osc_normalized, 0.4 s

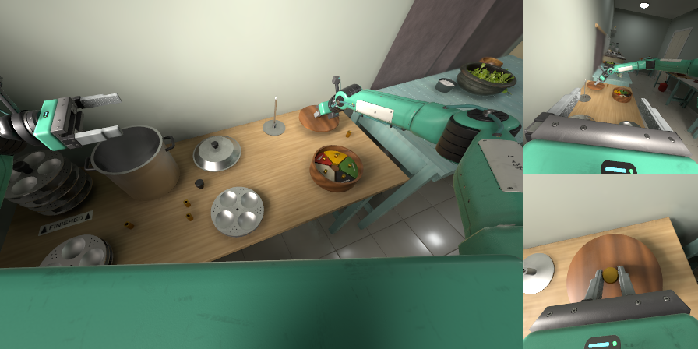R 857 -291 62, 57 19 -80, 31 -95 0, 27. L 489 318 362, 37 -92 -7, -93 -37 -1, 110. Camera 129 -1 639, 56 -2 -83, -3 -100 0

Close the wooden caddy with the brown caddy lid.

[-0.508, -0.123, 0.249, 0.007, -0.005, -0.023, 0.69, -0.004, -0.001, 0.002, 0.000, 0.000, 0.000, -1.00]
